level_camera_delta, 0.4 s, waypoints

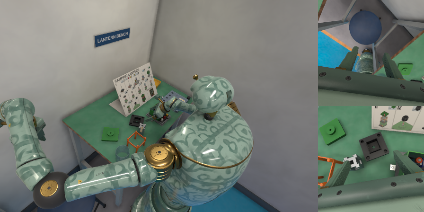R 95 791 755, -61 77 19, 26 -4 97, 102. L -382 669 374, 0 100 0, 13 0 99, 58. Base. Camera 923, 14 67 73, 98 -20 0

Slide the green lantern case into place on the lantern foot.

R571496544505538496508 L499500499 B500501500
